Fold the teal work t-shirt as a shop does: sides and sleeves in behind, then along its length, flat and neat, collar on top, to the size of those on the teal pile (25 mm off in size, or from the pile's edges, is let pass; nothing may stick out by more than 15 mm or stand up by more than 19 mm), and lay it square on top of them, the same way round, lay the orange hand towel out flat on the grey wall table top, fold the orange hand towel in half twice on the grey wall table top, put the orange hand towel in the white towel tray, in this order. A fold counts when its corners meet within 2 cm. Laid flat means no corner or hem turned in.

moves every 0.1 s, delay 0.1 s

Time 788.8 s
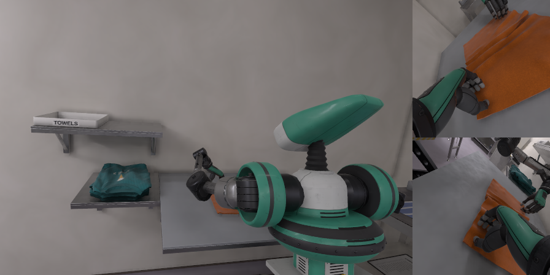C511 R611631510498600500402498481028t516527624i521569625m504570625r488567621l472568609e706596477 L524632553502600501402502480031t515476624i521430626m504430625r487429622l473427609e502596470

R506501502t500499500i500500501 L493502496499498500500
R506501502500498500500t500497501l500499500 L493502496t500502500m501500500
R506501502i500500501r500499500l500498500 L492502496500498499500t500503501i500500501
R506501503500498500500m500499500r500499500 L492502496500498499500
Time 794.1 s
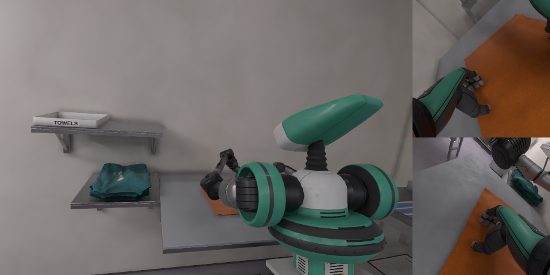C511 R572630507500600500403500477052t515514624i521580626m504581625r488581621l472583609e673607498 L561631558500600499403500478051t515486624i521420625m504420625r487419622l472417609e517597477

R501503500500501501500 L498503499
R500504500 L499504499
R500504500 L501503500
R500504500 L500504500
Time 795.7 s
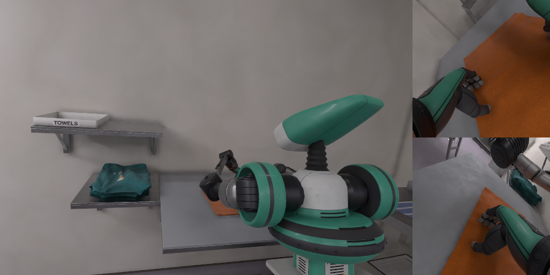C511 R572631507499600500402499478052t515513624i521580625m504580625r488581621l472583609e674608497 L560632557500600501403501478052t514487625i521420625m504420626r487419622l472417609e516598476

L500505500
Rt500503500i500498501m500498500r500498500l500498500 L500504500t501498500i500502500m500501500r500502500l500502500
R500503500t500506500i500497501r500494500l500494500 Lt501495499i500503500r500506500l500506500
Rt501511499i500494500m500497499 Lt501489498i500506499m500503499
Rt501515498i500492499m500496499r500495500l500496500 Lt501484498i500508499m500505499r500505500l500505500
Rt501515497i500492499m500494499r500496500l500497500 Lt501485498i500508499m500506499r500503500l500503500
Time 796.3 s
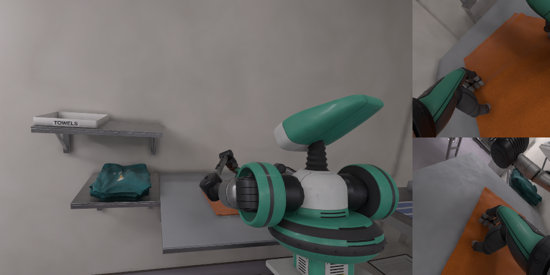C511 R572631507499600500402499478047t515517624i521578625m504579625r488576621l472578609e674608497 L561632557500600501402500478047t515483624i521422625m504421625r487424622l472422609e516598476

Rt501511498i500493499r500496500l500496500 Lt501489499i500507500m500505500r500504500l500504500
R501503500t500505500m500495500r500495500l500495500 L499504500i500505500m500505500r500505500l500505500
R501503500t500500501i500497500r500495500l500495500 Lt500499500r500505500l500505500
R500503500t499497502l500496500 Lt500502501m500503500r500505500l500505500
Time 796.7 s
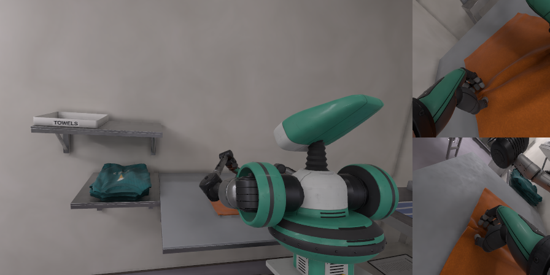C511 R572631507499600500402499478026t516531622i521570624m504573624r488571621l472573609e674608497 L561632557501600501402501478025t516469622i521430625m504428624r487429622l472427609e516598476

R500504500t500496501m500498501r500497500l500496500 Lt500504501r500504500l500504500
Ri500500501r500497500 L500505500t500504501
Rt499496501r500497500l500497500 Lt500505502i500500501m500501501r500502500l500502500
Rt499496501 Lt500505501
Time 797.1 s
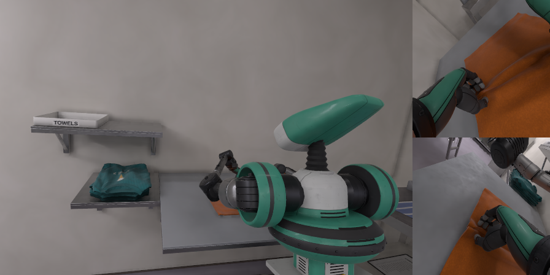C511 R572631507498600500402498478025t516530623i521569625m504570625r488567621l472568609e674608497 L561632557501600501403501478024t516470623i521431624m504430624r487434622l472432609e516598476

Rt500495501r500501500l500501500 Li500499501m500500501r500499500l500499500
Rt500494501i500502500m500501500r500505500l500505500 Lt500506501i500497500m500498500r500495500l500495500
Rt500493501i500503500m500502500r500507500l500507500 Lt500507501m500497500r500493500l500493500
L499505501i500496500
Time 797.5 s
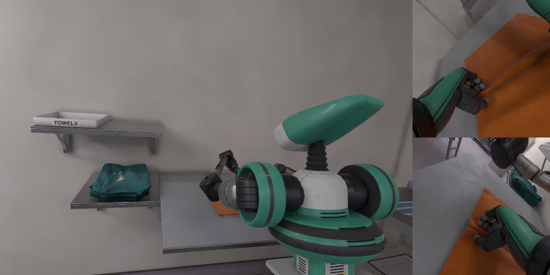C511 R572631507498600500402498478027t515528623i521569625m504570625r488567621l472569609e674608497 L561632557501600501403501478026t515472623i521432625m504431625r487433622l472431609e516598476

Rt500494501i500503501m500502501 Lt500507502
Rt500497501i500500501m500499501r500499500l500499500 Lt500504501i500500501m500501501r500501500l500501500
R500504500t500501500m500501500r500495500l500495500 Lt500498500i500501500m500500501r500505500l500505500
Rt500507499i500497499m500499500r500494500 L498505500t500493499i500503500m500502500r500506500
